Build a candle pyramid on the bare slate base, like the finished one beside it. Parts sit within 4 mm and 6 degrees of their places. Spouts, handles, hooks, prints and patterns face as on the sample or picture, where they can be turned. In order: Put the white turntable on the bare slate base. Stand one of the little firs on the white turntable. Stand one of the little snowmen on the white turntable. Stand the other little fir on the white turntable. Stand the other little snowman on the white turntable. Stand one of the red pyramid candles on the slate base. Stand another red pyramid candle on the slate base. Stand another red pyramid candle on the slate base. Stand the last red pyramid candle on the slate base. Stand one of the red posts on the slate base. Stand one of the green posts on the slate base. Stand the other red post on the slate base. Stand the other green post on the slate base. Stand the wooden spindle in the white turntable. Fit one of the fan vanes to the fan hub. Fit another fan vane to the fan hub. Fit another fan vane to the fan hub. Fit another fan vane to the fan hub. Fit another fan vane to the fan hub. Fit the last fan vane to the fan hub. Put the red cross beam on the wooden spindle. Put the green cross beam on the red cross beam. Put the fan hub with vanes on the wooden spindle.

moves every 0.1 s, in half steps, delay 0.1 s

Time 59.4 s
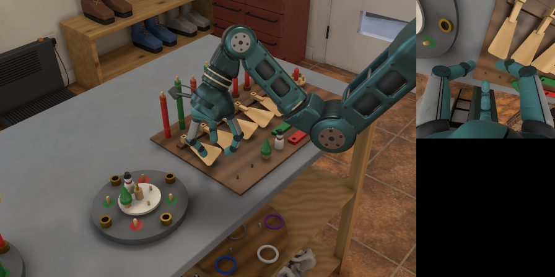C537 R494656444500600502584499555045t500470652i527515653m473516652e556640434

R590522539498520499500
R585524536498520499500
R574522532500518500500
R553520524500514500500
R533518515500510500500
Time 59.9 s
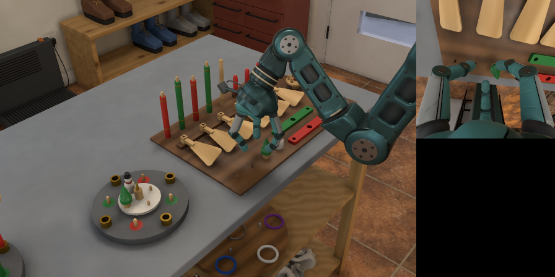C537 R516661453500600500591500541045t500470652i527515653m473516652e575647432

R517512507
hold
hold
hold
hold
R499514502t500505500i496497500m504497500
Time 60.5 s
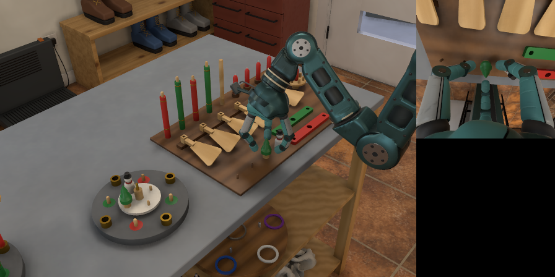C537 R522664455499600500594501535045t500470652i527515653m473516652e580649431

R501528503
R502528501i495497500m504497500
R500518500500500500500t500505500i495497500m504497500
Ri495497500m504497500
Rt500505500i495497500m504497500
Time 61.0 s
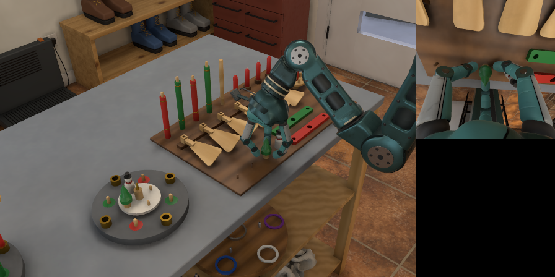C537 R522669456500600500594500535035t500475652i522513653m477513652e582649429

Rt500505500i495497500m505497500
Rt500505500i495497500m504497500
Rt500499500i499500500m505497500
R500498500t500503498i495497497m504497497
R500484500t500509496i489493494m510494494
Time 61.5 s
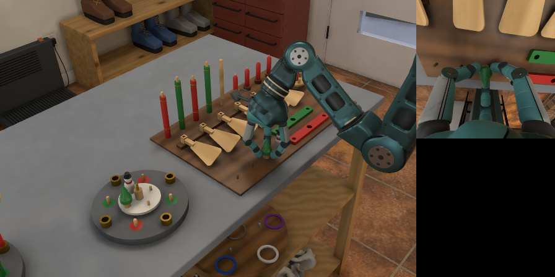C537 R522670455500600500594500535023t500480653i517510653m483510653e582649429

R497468496500498500500t500514494i483490491m515491491
R483464480500490500500t500514494i484490491
R464468461500478500500
R441476449498470499500
R424484446498464499500
